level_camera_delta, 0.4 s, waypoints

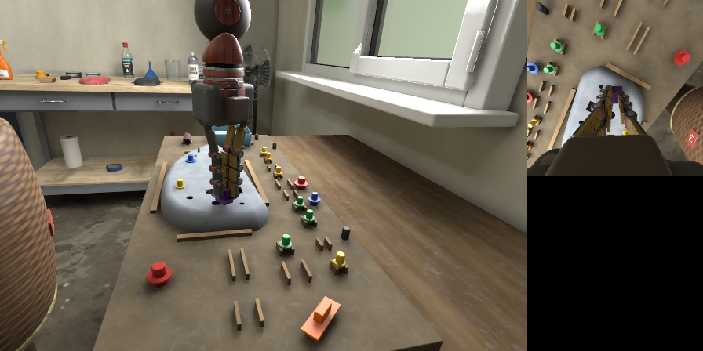R -61 228 484, 0 100 -1, -73 0 -68, 11. Base. Camera 326, 2 39 92, 100 -5 0

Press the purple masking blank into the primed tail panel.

R514502564501551500489 B500500500
